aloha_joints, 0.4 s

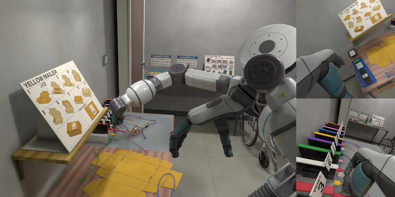R joints 123 36 -117 73 -112 90 -28, 889 -396 88, 27 -6 -96, -27 -96 -2, 0, tips 24 48 134, 28 65 136, 9 54 88. L joints 25 83 51 130 92 -101 35, 457 449 479, 0 0 -100, -100 0 0, 119, tips 21 14 152, 30 -130 154, 6 -130 154. Torso joints 419. Base. Camera 566 998 825, 7 -94 -35, -100 -8 2
[0.435, 1.443, 0.893, 2.274, 1.608, -1.771, 0.617, 1.00, 0.021, 0.014, 0.152, 0.030, -0.130, 0.154, 0.006, -0.130, 0.154, 2.150, 0.632, -2.040, 1.281, -1.957, 1.563, -0.491, 0.00, 0.024, 0.048, 0.134, 0.028, 0.065, 0.136, 0.009, 0.054, 0.088, 0.419, 0.000, 0.000, 0.000]

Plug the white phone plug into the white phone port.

[0.433, 1.445, 0.890, 2.272, 1.607, -1.767, 0.617, 1.00, 0.021, 0.014, 0.152, 0.030, -0.130, 0.154, 0.006, -0.130, 0.154, 2.145, 0.583, -2.030, 1.173, -1.884, 1.620, -0.625, 0.00, 0.025, 0.052, 0.131, 0.029, 0.059, 0.133, 0.009, 0.054, 0.089, 0.419, 0.000, 0.000, 0.000]
